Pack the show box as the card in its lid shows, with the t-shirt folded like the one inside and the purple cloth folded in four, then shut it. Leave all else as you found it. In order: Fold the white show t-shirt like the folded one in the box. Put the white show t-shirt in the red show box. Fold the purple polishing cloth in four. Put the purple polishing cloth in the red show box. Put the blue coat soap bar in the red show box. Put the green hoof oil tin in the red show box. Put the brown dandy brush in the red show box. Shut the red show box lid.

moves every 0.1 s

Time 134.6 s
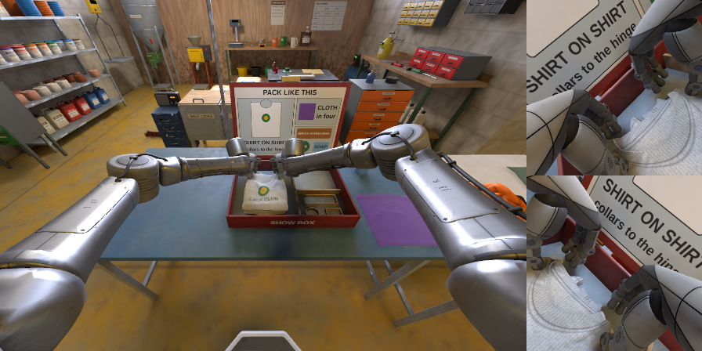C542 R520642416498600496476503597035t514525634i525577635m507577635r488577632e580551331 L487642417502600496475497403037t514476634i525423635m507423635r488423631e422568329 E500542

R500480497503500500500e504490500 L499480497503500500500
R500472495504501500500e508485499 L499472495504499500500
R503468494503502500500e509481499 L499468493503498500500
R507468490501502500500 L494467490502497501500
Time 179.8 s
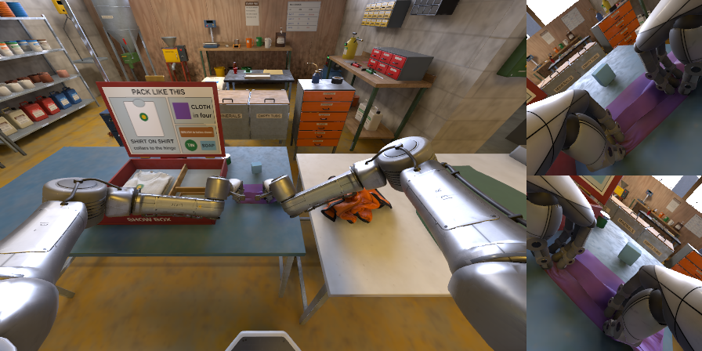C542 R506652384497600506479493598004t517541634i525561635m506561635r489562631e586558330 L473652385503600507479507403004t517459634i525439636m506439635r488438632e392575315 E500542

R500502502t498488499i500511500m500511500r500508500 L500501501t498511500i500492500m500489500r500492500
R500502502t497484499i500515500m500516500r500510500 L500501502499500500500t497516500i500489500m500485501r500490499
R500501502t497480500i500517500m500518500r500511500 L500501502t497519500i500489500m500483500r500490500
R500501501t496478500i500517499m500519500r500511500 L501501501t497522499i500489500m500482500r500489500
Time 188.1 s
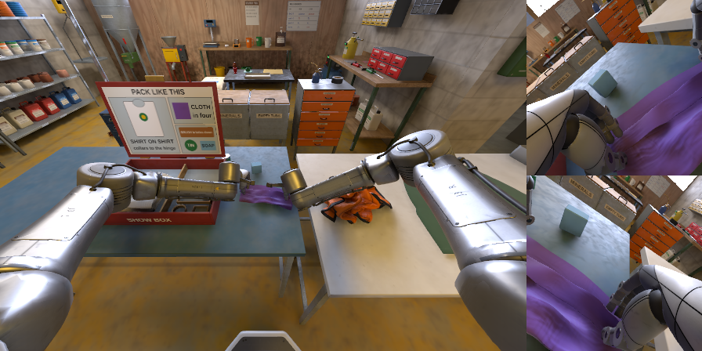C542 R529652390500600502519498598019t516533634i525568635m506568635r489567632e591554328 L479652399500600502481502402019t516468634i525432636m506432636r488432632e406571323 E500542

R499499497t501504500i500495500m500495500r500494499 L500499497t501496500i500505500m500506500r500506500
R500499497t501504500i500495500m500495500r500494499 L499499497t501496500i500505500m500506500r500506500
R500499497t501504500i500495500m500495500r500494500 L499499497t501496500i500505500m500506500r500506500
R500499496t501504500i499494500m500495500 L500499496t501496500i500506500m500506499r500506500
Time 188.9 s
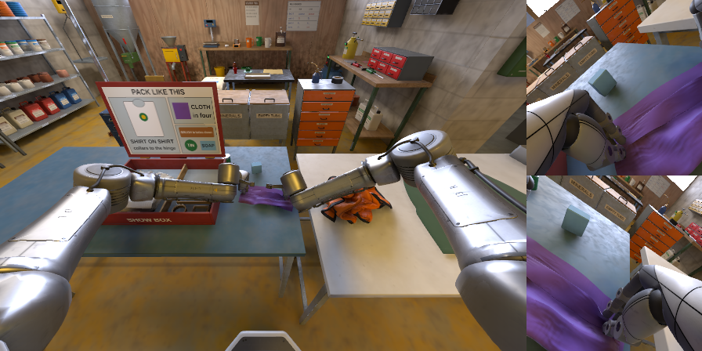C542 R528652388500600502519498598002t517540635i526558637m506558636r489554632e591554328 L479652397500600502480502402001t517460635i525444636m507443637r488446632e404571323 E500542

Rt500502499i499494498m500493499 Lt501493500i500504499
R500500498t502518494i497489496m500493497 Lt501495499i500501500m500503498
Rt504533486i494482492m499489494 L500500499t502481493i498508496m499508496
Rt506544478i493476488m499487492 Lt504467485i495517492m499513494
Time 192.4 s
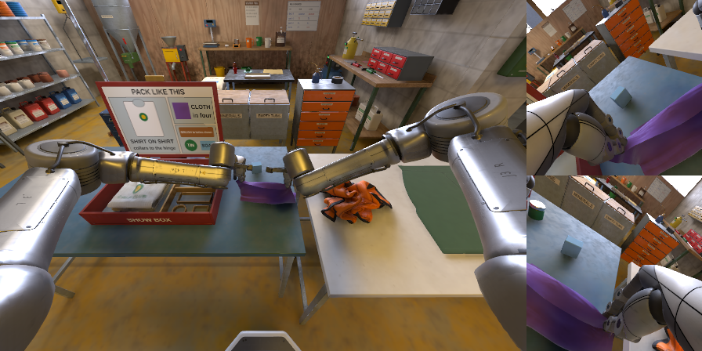C542 R527625382500600502515498599000t517543635i526554636m507553635r489551632e597533326 L477624390500600502485502401000t518453634i526448635m508446637r488449632e396553322 E500542

R499465503499497500500t505540478e503477495 L498464498500497500500t505463479e500477500
R498462505500496500500t505540478e502476495 L497461499500496500500t505463479
R498462507500495500500t505540479e500476495 L497460500500496500500t505463479
R498465508500496500500t505540478e500479495 L497465500500496500500t505463479
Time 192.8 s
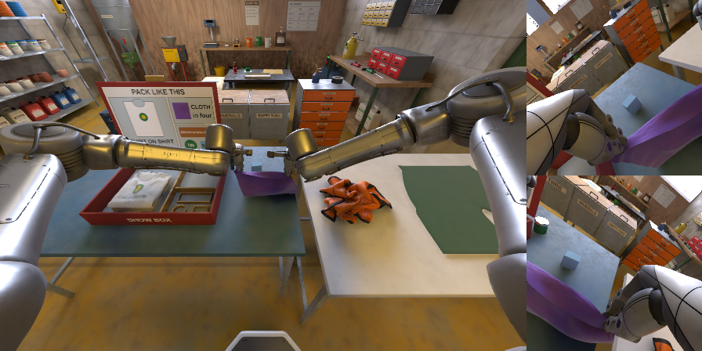C542 R526612384500600502511498599000t517543635i526554636m507553635r489551632e599522323 L476611390500600502489502401000t518453634i526448635m508447637r488449632e394543322 E500542

R497473507500496500500t505540478e498485497 L497475498500496500500t505463480
R496485499501496500500t505540478e500493498 L496487492501495500500t505463480
R495498485504495500500t505540478e505502498 L495497480503495500500t505463479
R495507474505495500500t505540478 L495506470503496500500t505463479
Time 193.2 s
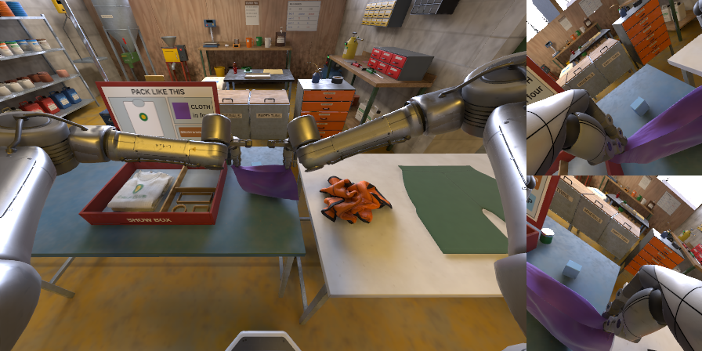C542 R525603384500600504504496600000t517543635i526554636m507553635r489551632e600518321 L474603386500600504497504400000t518453634i526448635m508447637r488449632e392539320 E500542

R497512471t505540478 L497510467503497500500t505463479
R499515472501498500500t505540478 L499513470t505463479
R501519475t505540478 L500517473t505463479
R501521477t505540478 L500520476t505463479
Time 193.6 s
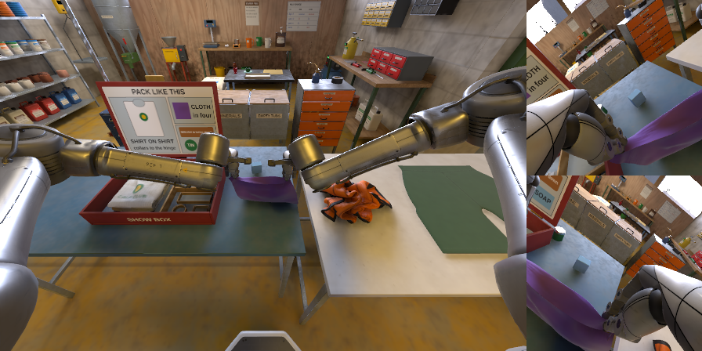C542 R524609374500600507500493600000t517543635i526554636m507553635r489551632e603523322 L473608375500600507500507400000t518453634i526448635m508447637r488449632e388544318 E500542

R500523477t505540478e499516504 L500523477t505463479e498514500
R500524477t505540478e498516504 L501525477t505463479
R500524478t505540478 L500525477t505463479
R500524478t505540478 L500526477t505463479
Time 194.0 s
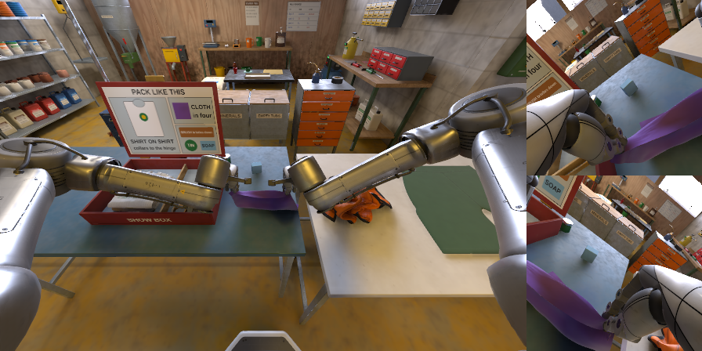C542 R524619365500600507500493600000t517543635i526554636m507553635r489551632e603530323 L473618365500600507500507400000t518453634i526448635m508447637r488449632e387551317 E500542

R500524478t505540478 L500525477t505463479
R500523478499500500500t505540478 L500524478t505463479
R500523479t505540478e497518503 L500523479499500500500t505463479e502517498
R500523479498500500500t505540478 L500524478498500501500t505463479
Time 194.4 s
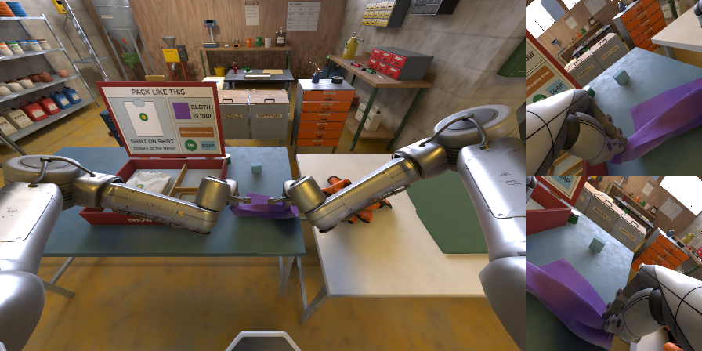C542 R524629356500600506500494600000t517543635i526554636m507553635r489551632e603539324 L473629356500600506500506400000t518453634i526448635m508447637r488449632e387560316 E500542

R500523479t505540478 L500524479498500500500t505463479
R501523480498500500500t505540478 L500524479498500500500t505463479
R500524480t505540478 L500524480498500500500t505463479
R500524480498500500500t505540478e496521501 L501524480498500500500t505463479e502516497
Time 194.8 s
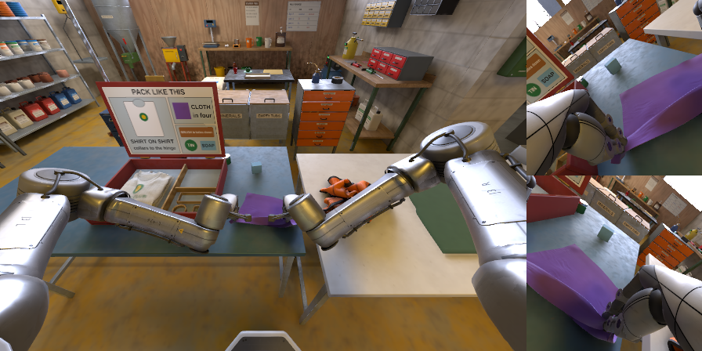C542 R524638349500600504500496600000t517543635i526554636m507553635r489551632e603548324 L473638349500600504499504400000t518453634i526448635m508447637r488449632e387568314 E500542

R500524480498500500500t505540478e495519501 L500525480498500500500t505463479
R500522483498500500500t505540478 L500522482498500500500t505463479
R500518486498500500500t505540478 L500518486498500500500t505463479
R500511491498500500500t505540478 L500512491498500500500t505463479
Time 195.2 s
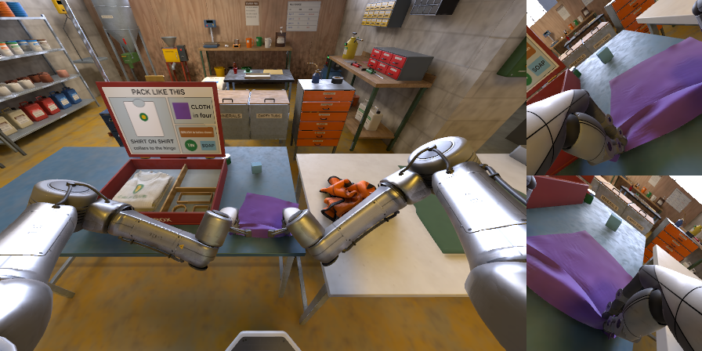C542 R524648341500600501500499600000t517543635i526554636m507553635r489551632e601556324 L473648341500600501500501400000t518453634i526448635m508447637r488449632e387574312 E500542

Rt505540478 Lt505463479
Rt505540478 Lt505463479
Rt505540478 Lt505463479
Rt505540478 Lt505463479
Rt505540478 Lt505463479
Rt505540478 Lt505463479
R500500500t505540478 Lt505463479
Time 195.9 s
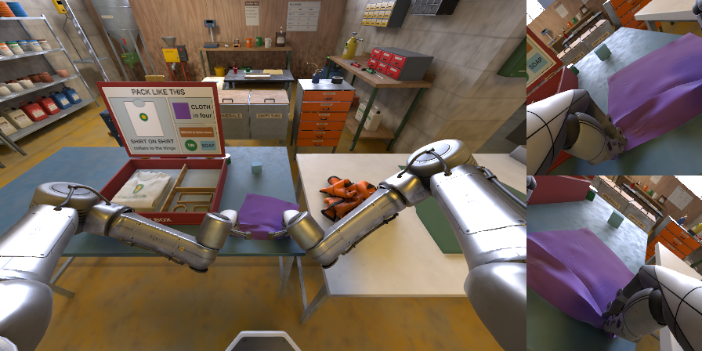C542 R524650340500600500500500600000t517543635i526554636m507553635r489551632e601557324 L473650340500600500500500400000t518453634i526448635m508447637r488449632e387575312 E500542

Rt505540478 Lt505463479
Rt505540478 L501500499t505463479
Rt505540478 Lt505463479
Rt505540478 Lt505463479
Rt505540478 L500498500t505463479
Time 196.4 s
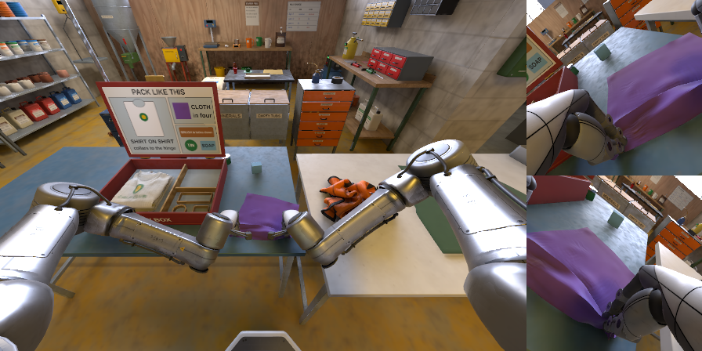C542 R524650340500600500500500600000t517543635i526554636m507553635r489551632e601557324 L473650340500600500500500400000t518453634i526448635m508447637r488449632e388576312 E500542

R500493501t505540478 L499492501t505463479
R500486504t505540478 L499484504t505463479
R500478507t505540478e501479502 L500475507t505463479
R501474509t505540478 L500469509t505463479e500477507
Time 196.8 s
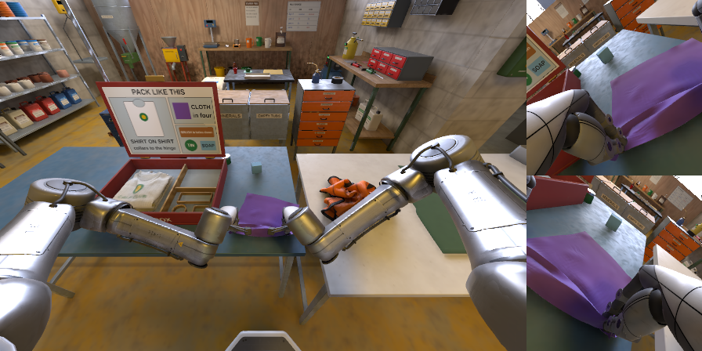C542 R524645342499600500500500600000t517543635i526554636m507553635r489551632e601553324 L473644342500600500500500400000t518453634i526448635m508447637r488449632e387572313 E500542

R501472512t505540478 L499467510t505463479e498474506
R500472512t505540478 L499467511t505463479e498474505
R500473513t505540478 L500468512t505463479e499475505
R500474514t505540478 L500469513t505463479e499477504
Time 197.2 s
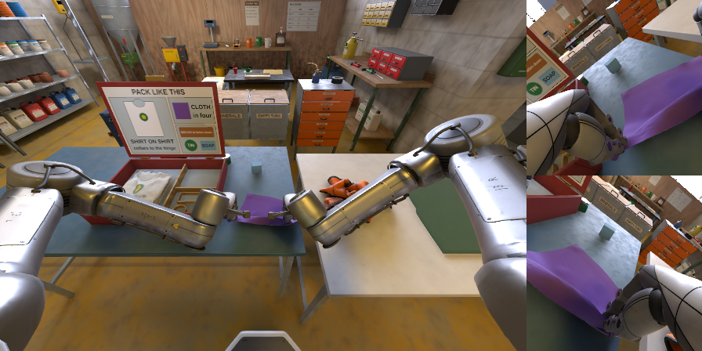C542 R524634347500600500500500600000t517543635i526554636m507553635r489551632e603542324 L473631347500600500500500400000t518453634i526448635m508447637r488449632e386561315 E500542

R500475515t505540478 L500469513t505463479e498476503
R500475516t505540478 L499469514t505463479e500476503
R500476517t505540478 L499469515t505463479e501476503
R500476518t505540478 L499469516t505463479e500476502
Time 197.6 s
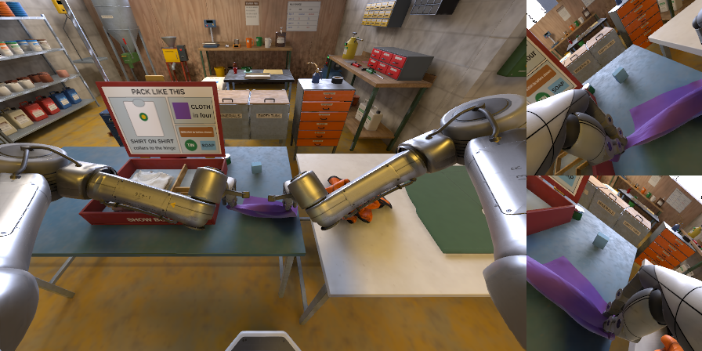C542 R524624354500600499500501600000t517543635i526554636m507553635r489551632e603533323 L473619353500600500499500400000t518453634i526448635m508447637r488449632e385551316 E500542

R500476520501500500500t505540478 L499470517t505464479
R500477520t505540478 L499470518t505464479
R500478521t505540478 L499470519t505464479
R500479521t505540478 L499471519t505464480
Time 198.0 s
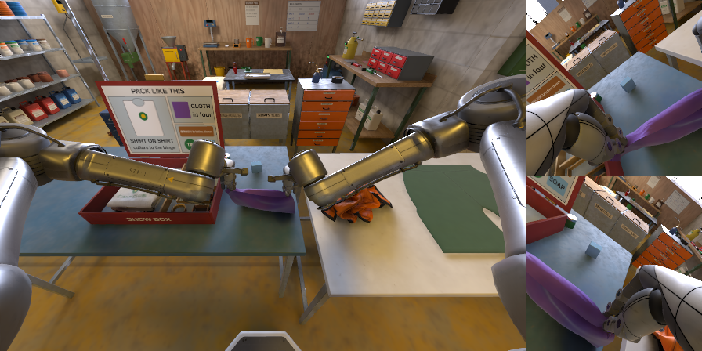C542 R524614363500600500500500600000t517543635i526554636m507553635r489551632e603525321 L472606361500600499500499400000t518453634i526447635m508447637r488449632e385541316 E500542

R500480522t505540478e495486500 L499472520t505464480
R500481522t505540478e495486500 L499474521501500500500t505464480
R500482523t505540478e495487500 L499476522t505464480
R501484523t505540478 L499478523t505464480
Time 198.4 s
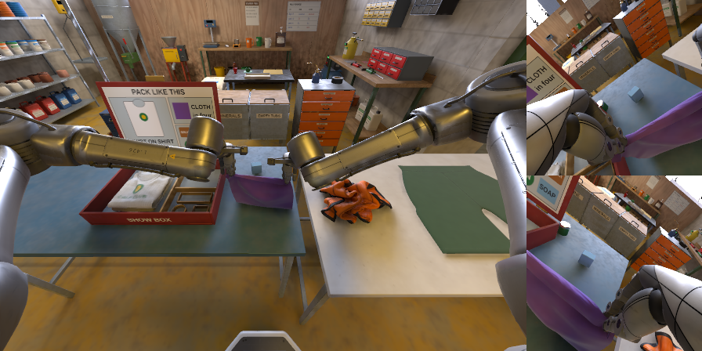C542 R524607373500600500500500600000t517543635i526554636m507553635r489551632e602520321 L472596370500600500500500400000t518453634i526447635m508447637r488449632e386535316 E500542

R501483524t505540478 L500478525t505464480
R500484525t505540478 L499478526t505464480
R501485526t505540478 L499479527t505464480
R501486527t505540478 L499480529t505464480e512489506
